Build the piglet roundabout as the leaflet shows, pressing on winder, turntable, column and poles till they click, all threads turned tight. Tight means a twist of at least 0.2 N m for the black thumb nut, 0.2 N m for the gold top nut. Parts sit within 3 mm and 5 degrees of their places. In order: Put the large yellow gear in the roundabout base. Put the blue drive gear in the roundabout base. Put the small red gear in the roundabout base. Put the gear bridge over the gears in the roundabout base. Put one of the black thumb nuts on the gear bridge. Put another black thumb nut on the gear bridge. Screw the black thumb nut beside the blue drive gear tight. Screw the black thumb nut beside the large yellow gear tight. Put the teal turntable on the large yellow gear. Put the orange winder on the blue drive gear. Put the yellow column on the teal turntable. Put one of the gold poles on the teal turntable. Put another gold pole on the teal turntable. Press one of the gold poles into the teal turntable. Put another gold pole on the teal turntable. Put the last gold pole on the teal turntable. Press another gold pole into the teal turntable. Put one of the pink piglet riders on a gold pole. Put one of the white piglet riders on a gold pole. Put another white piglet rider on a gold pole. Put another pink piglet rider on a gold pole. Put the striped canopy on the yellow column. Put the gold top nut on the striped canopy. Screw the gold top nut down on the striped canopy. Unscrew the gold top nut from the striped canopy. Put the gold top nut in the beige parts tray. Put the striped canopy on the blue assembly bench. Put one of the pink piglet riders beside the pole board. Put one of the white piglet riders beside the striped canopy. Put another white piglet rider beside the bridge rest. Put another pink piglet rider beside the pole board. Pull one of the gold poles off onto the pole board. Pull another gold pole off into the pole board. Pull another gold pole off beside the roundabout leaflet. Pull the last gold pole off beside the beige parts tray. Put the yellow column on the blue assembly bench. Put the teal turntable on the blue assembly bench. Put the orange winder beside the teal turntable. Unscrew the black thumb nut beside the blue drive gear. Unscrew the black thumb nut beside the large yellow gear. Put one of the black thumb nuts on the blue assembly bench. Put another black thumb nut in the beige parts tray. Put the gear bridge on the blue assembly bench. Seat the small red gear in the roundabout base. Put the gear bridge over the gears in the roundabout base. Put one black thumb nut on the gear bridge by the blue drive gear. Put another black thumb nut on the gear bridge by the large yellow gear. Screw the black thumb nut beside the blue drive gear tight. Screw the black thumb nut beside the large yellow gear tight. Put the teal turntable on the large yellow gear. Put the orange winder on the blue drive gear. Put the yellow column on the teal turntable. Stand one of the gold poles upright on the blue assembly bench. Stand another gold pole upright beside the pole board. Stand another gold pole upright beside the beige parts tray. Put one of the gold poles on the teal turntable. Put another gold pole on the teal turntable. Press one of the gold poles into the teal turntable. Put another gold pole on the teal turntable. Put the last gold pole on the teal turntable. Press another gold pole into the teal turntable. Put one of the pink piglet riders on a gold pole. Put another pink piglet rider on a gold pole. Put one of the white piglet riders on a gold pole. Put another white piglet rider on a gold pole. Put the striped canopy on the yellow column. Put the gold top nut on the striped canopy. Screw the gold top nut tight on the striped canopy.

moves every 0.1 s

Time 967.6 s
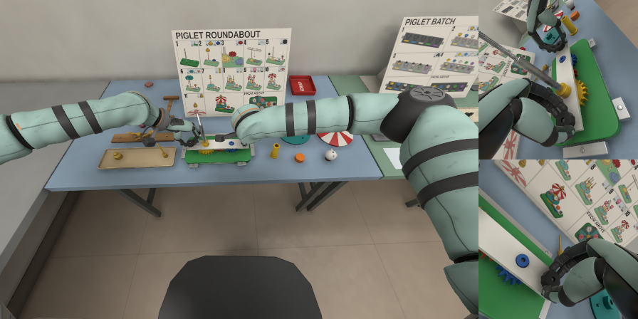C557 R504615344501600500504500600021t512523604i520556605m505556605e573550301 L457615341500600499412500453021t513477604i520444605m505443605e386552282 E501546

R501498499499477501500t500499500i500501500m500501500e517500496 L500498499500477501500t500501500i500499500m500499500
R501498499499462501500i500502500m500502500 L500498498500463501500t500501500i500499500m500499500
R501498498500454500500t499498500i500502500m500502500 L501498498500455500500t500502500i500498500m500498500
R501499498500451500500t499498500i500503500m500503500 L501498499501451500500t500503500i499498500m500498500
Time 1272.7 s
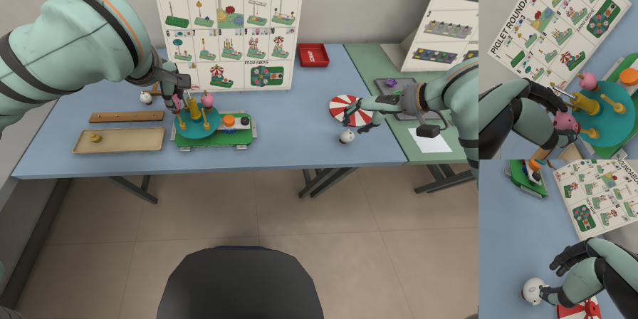C562 R578592324500600500430500572027t513520604i520559605m505559605e621580248 L463570325493600499498498400026t512482604i520445605m506442606e395547286 E501546

L499499499
L499501499t500494499m500505498
L500509498500499500500t500497500i500499500m499504499
L500519498500497500500e502518500
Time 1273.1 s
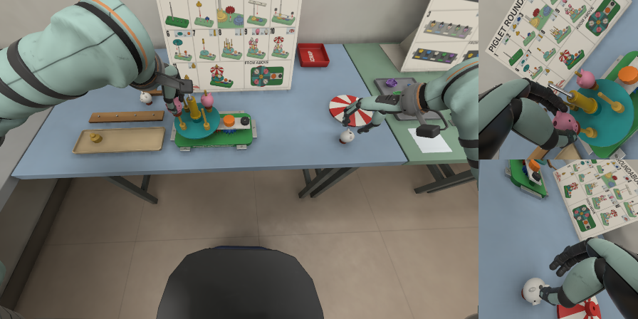C562 R578592324500600500430500572027t513520604i520559605m505559605e621580248 L463573325493600498499498400027t511483605i520445605m506441606e395548286 E501546

L500523498500497500500
L500522499501497500500
L500515499
L500509498
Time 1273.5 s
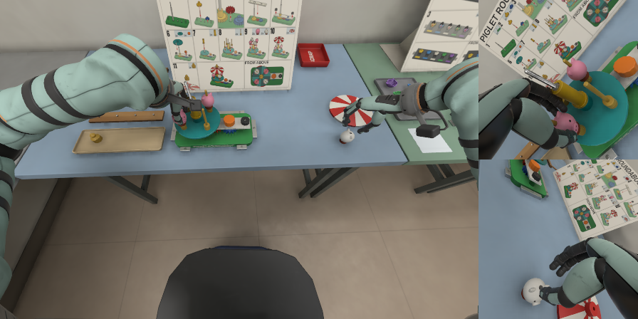C562 R578592324500600500430500572027t513520604i520559605m505559605e621580248 L463582325493600499503499400027t512483605i520445605m505442606e395555286 E501546

Lt501495499
Lt501494499i500501500
Lm500505499
Lt500493499i500502500
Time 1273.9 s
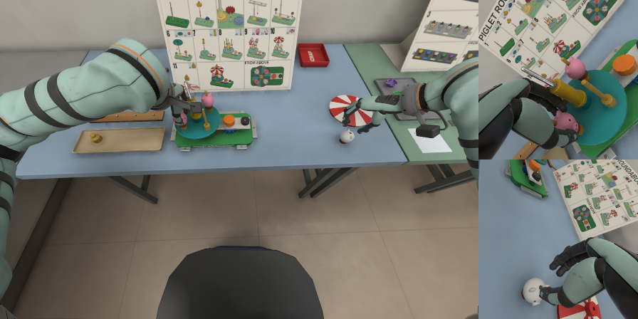C562 R578592324500600500430500572027t513520604i520559605m505559605e621580248 L463582324493600499503499400027t513482605i520444605m505442606e395555285 E501546

Lt500492499m500506498
L500499499499504500500
L500499499500507500500t500491499i500503500m500507498
Li500503499
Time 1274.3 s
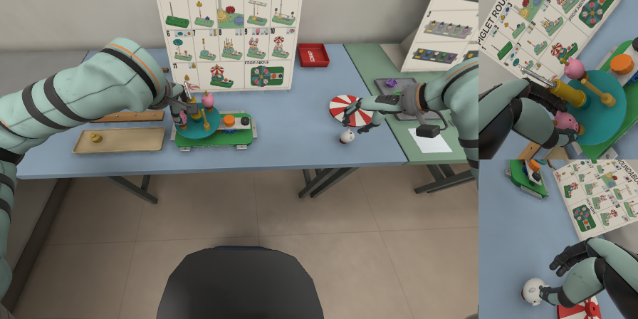C562 R578592324500600500430500572027t513520604i520559605m505559605e621580248 L463582325494600499497499400026t513482605i519445605m506442606e395557284 E501546

hold
L502499498500501501500
hold
Rt500497500i500503500m500503500
Rt500492500i500509500m500508500 L501499498
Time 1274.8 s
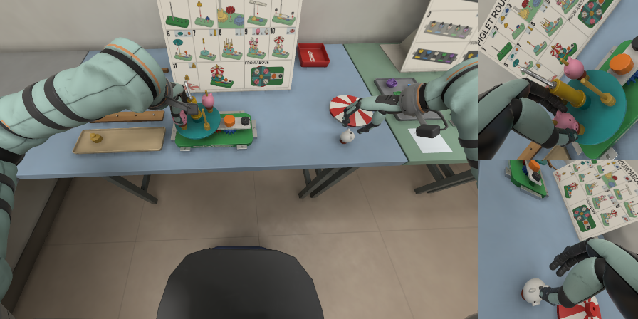C562 R578592324500600500430500572028t513519604i520559605m505560605e621580248 L463582325493600499497499400026t513482605i519445605m506442606e395557284 E501546

Rt500489500i500512500m500511500
hold
Rt500494500
hold
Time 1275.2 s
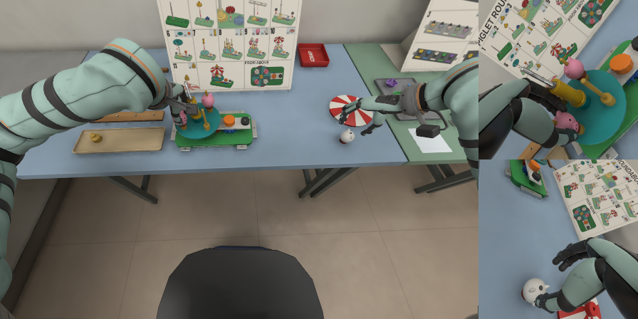C562 R578592324500600500430500572049t513509605i520571605m505570605e621580248 L463582325493600499497499400026t513482605i519445605m506442606e394557284 E501546

hold
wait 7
R500500498 Lt499492498
R502505497500501500500
R504511496
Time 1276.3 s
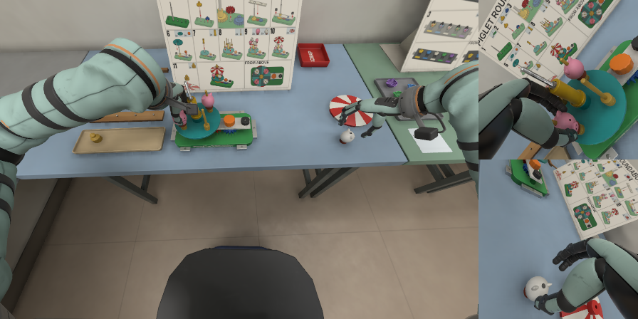C562 R578594323500600500431500572050t513508605i520571605m505571605e621580247 L463582324493600499497499400026t513482605i519445605m506442606e395557284 E501546

R503516496500501500500
R501518498
R500515499
R500510499
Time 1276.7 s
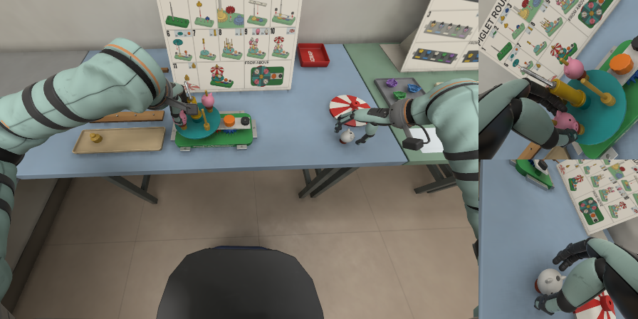C562 R579602322500600500431500573050t513508605i520571605m505571605e620585244 L463582324493600499497499400026t513482605i519445605m506442606e394557284 E501546

R501505499
hold
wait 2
Rt500506500i500495500m500495500 Lt499496499i500501500m500504499
Lt500501500i500501500m500501500
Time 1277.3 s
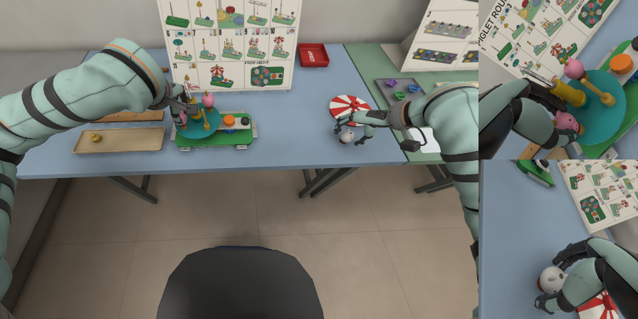C562 R579603323500600500431500573046t513510605i520569605m505568605e619586243 L463582325493600499497499400027t513483605i519445605m506442606e394557284 E501546

Rt500506500i500495500m500495500 Li500499500m500499500
Rt500505500i500495500m500495500 Lt500501500i500498500m500498500
Rt500504500i500495500m500495500 Lt500502500i500497500m500497500
Rt500504500i500495500m500495500 Lt500503500i500497500m500497500
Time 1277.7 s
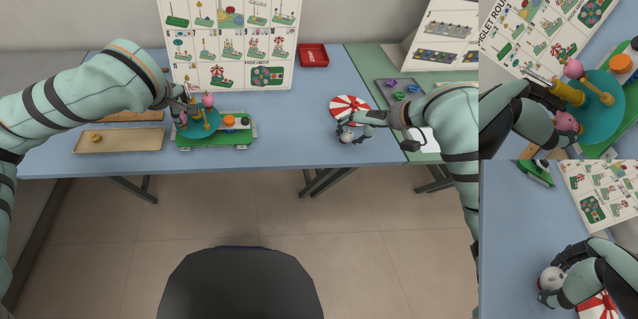C562 R579603323500600500431500573034t513516605i520563605m505562605e619586243 L463583324493600499497499400031t513485605i519443605m506439606e394557284 E501546

Rt500504500i500495500m500495500 Lt500508500i501489501m500491500
Rt500504500i500495500m500495500 L501499499t500505500i502487500
Rt499500500i500495500m501500500 Li502486500m500494499
Rt500503500i499499500m500499500 Li502490499m500498499
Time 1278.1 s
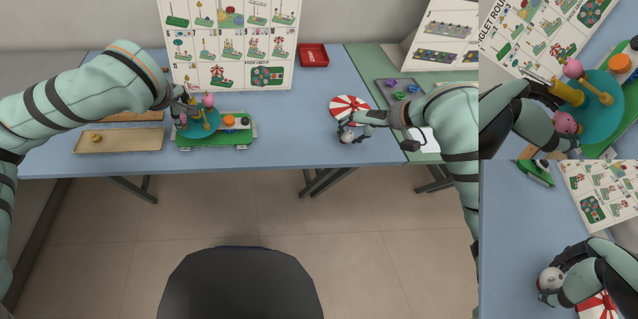C562 R579603323500600500431500573030t513516605i521558606m505560605e619586243 L463583324493600499497499400047t513490605i520429605m506431605e395557284 E501546

Rt500507498i499498499m500498499
Rt501510498i499498499m500496499 Li501498500
R498493499t501508498m500497499 Li501500500
R495481499500499500500i500495499m500495499e501493509 L500498499i501502501
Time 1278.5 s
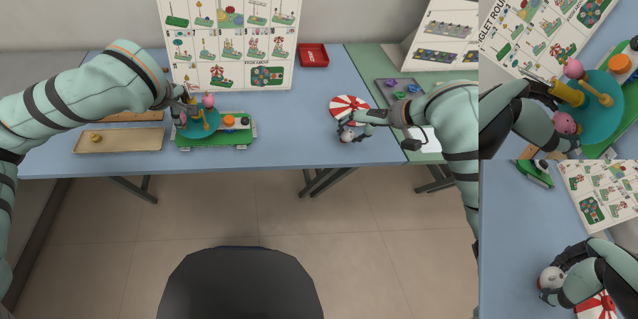C562 R578601322500600500431500573028t513519604i520560605m505560605e619585244 L463583324493600499497499400049t513490605i521426605m506431605e394557284 E501546

R484476499500497500500t500507499 L500497499i500503500
R467478499500493500500 Li500504500
R456481499500491500500 L501490499i500504500
R451482499500490501500t500509499e485496532 L501477499i500503501
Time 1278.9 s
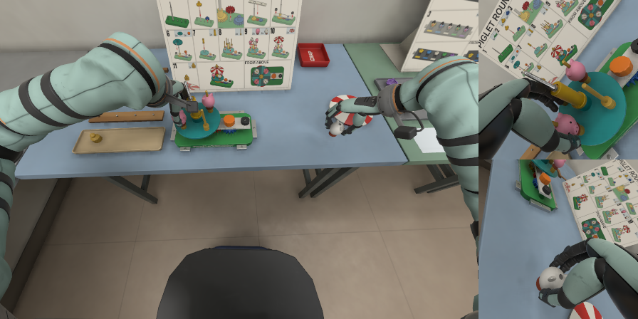C562 R564592322500600500424501565028t513518604i521558605m505559605e618580252 L463580324493600499497499400047t513490605i520430605m506431605e395555285 E501546

R451482499500490501500e481497534 L497473503i500503501
R451482499500490500500e479495534 L488478510500501499500
R452483499501490500500t501509498e477494534 L478491518500502499500i500501500e491512491
R451482499501490501500e475493533 L467506526500503498500
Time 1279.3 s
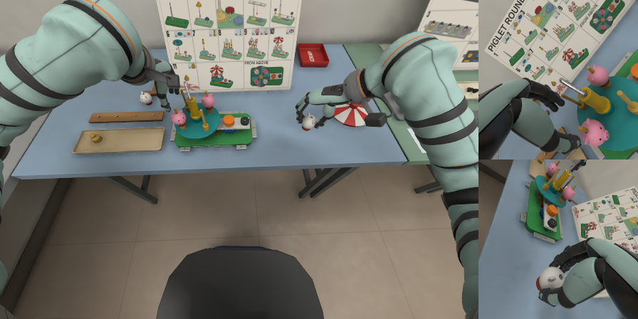C562 R542585323501600500415501552028t513518605i521558605m505559605e610578267 L457573331494600499494499400046t513490605i520432606m506431605e392553284 E501546

R451482500500490501500e472492533 L462516531500503498500
R451482500500490501500e468491532 L461518531501503499500
R452483499500490501500e466492530 L462518531501502499500
R453483498500490501500e464491528 L463517531501502499500
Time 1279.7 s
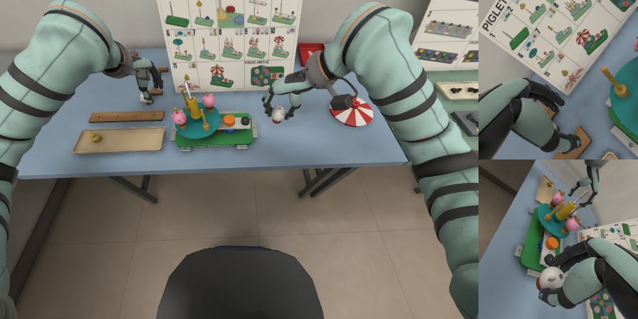C562 R521578323501600499408501539028t513518604i521558605m505559605e597573281 L440581345497600498490498400046t513490605i520432606m506431605e388564276 E501546

R452482499500490501500e462489526 L463517531502503499500
R452482499500491501500e459488523 L462517531502503498500
R453483499501491501500e458488519 L463517529501502498500
R453483499501490501500e457488517 L466516528501502499500
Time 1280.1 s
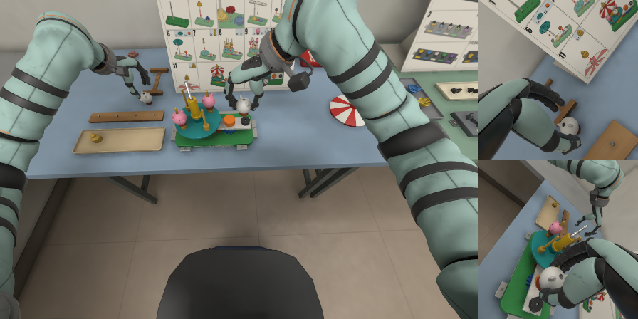C562 R499571323501600499403501525028t513518604i521558605m505559605e580567292 L424590359500600499486499401046t513490605i520432606m506431605e388569274 E501546

R453483499500490501500e456487514 L475512520501502500500
R453482499500491501500e455485511 L489505509
R460487498501492501500e460489506
R472497498501494501500
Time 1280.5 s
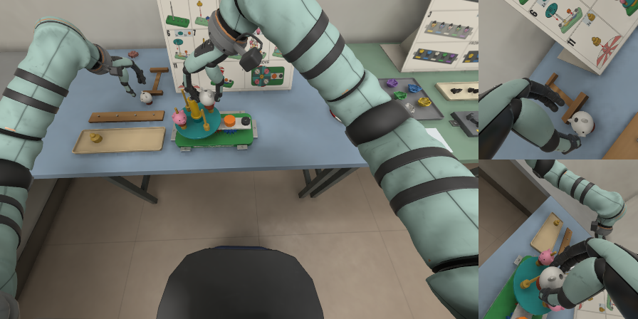C562 R480566323501600499401501511028t513518604i521558605m505559605e561560297 L419592363500600500485500401046t513490605i520432606m506431605e390570275 E501546

R484502499501496501500 L502497498501500500500
L502498499
R500499499
hold
hold
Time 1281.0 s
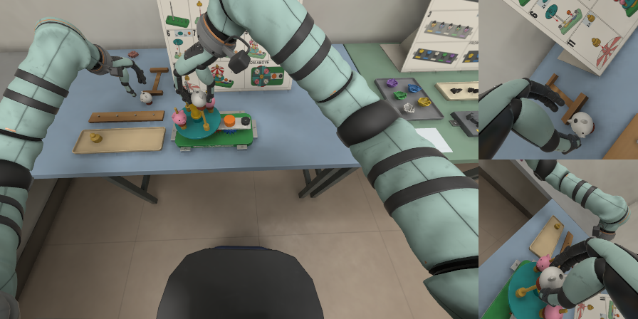C562 R477567323501600500400501509028t513518604i521558605m505559605e557560297 L419592363500600500484500401046t513490605i520432606m506431605e390570274 E501546

hold
hold
R503499499
hold
hold
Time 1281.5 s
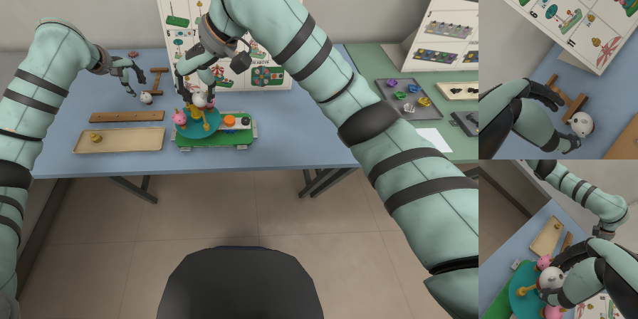C562 R478567323500600500400500509028t513518604i521558605m505559605e557560297 L419592363500600500485500401046t513490605i520432606m506431605e390570274 E501546

R501498499
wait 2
R500499499502502501500
R499500499503504501500
R499502499
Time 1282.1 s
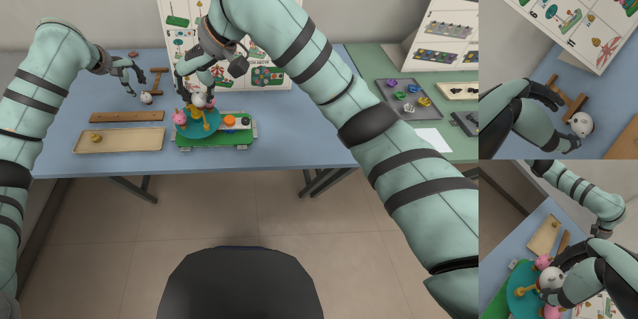C562 R477567323500600502401499512028t513518604i521558605m505559605e558561297 L419592363500600500485500401046t513490605i520432606m506431605e390570274 E501546

R500503499
R501503499
R501503499
R501503499
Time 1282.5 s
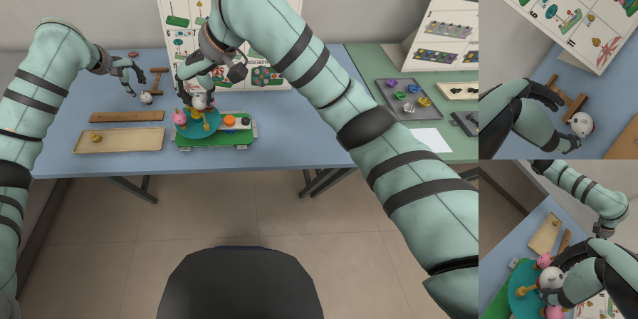C562 R477569323500600502401499512028t513518604i521558605m505559605e558562296 L419592363500600500485500401046t513490605i520432606m506431605e390570274 E501546

R501503498
hold
R501499499
hold
hold
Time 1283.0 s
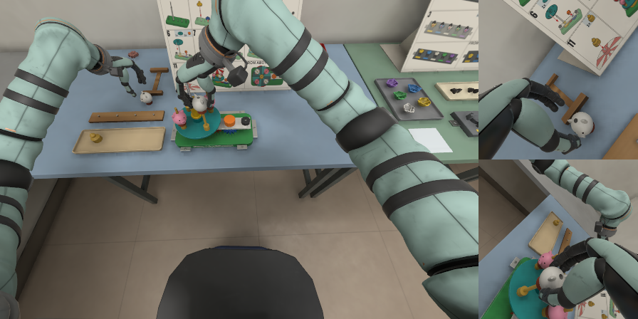C562 R477570323500600502401499512028t513518604i521558605m505559605e558563296 L419592363500600500485500401046t513490605i520432606m506431605e390570274 E501546

R502510500500497500500
R503521501500494500500
R504525501501493500500
R503524500501493500500
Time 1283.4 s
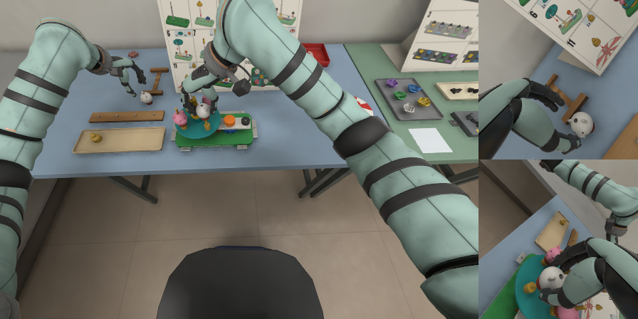C562 R478578324500600503400499505028t513518604i521558605m505559605e558569294 L419592363500600500485500401046t513490605i520432606m506431605e390570274 E501546

R502517499500495500500
R501509499
R501503499
hold
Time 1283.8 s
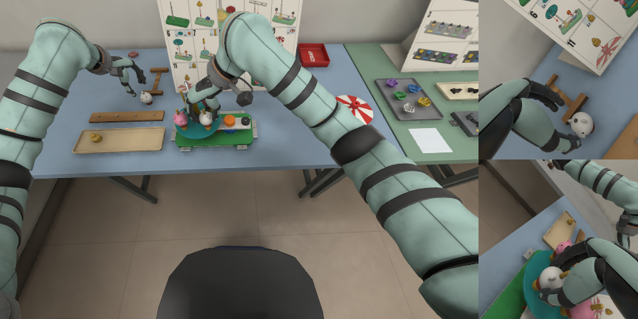C562 R478584324499600503400499501028t513518604i521558605m505559605e558572293 L419592363500600500484500401046t513490605i520432606m506431605e390570275 E501546

hold
L504505500t500502500i500497500m500498500
L506512501
L504516500
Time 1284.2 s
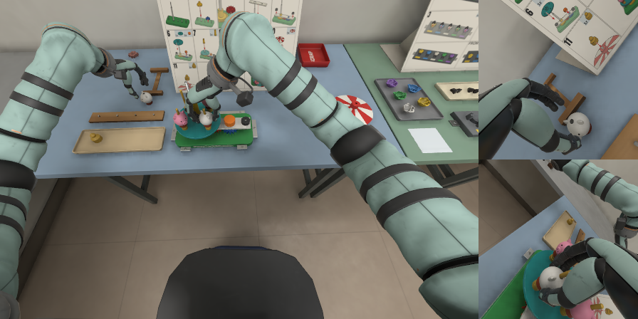C562 R478584324500600503400500501028t513518604i521559605m505559605e558572293 L420595364500600500484500401049t512491605i520430606m506430605e390572275 E501546

L502517499
L501514499
L501510499
L501504499
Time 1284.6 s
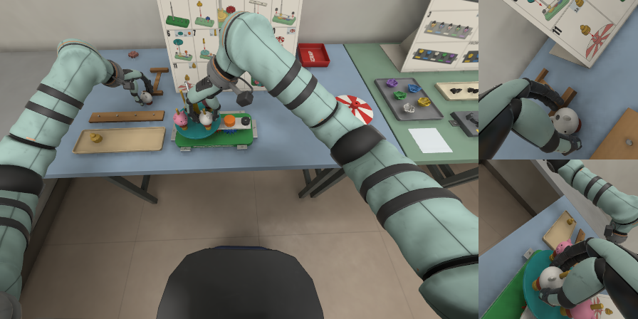C562 R478584324500600503400500501028t513518604i521558605m505559605e558572293 L420602364500600500485500401050t512492605i520429606m506429605e391575273 E501546

hold
L501498499
hold
Rt501507499i499497500m500497499 Lt500497500i500502500m500503500
Rt500502500i500499500m500499500 Lt500495500i500504500m500505500
Rt500499500i500501500m500501500
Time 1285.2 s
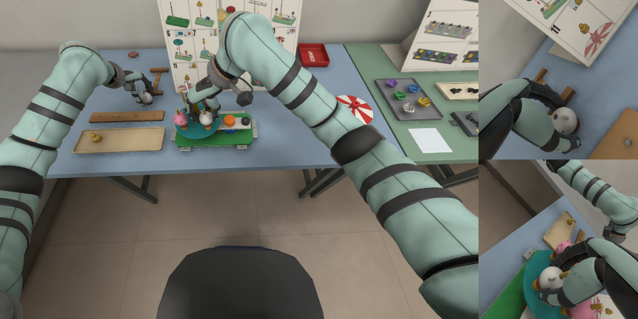C562 R478584324500600503400500501029t513517605i520559605m505559606e558572293 L421603364500600500485500401044t513489605i520431606m506432605e391575273 E501546

Rt500499500i500501500m500501500 Lt500495500i500504500m500505500
Rt500498500i500502500m500502500 Lt500496500i500505500m500505500
Rt500498500i500503500m500503500 Lt500496500i500506500m500505500
Rt500494500i500506500m500507500 Lt500496500i500506500m500505500
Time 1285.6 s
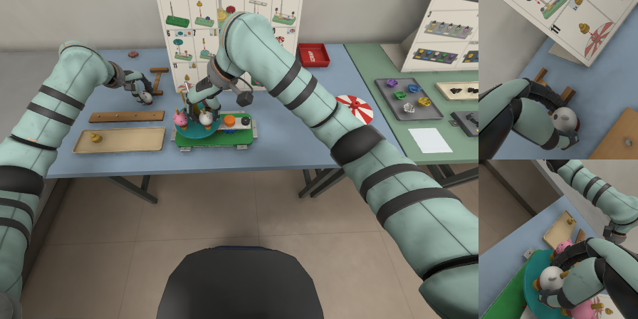C562 R478584324500600503400500501034t513515605i521562605m505562606e558572293 L421603364500600500485500401034t513484605i520437606m506438605e391575273 E501546

Rt500494500i500507500m500508500 Lt500496500i500506500m500505500
Lt500496500i500507500m500505500
Lt500501500i500507500m499500500
Lt500497499i499502499m500501499
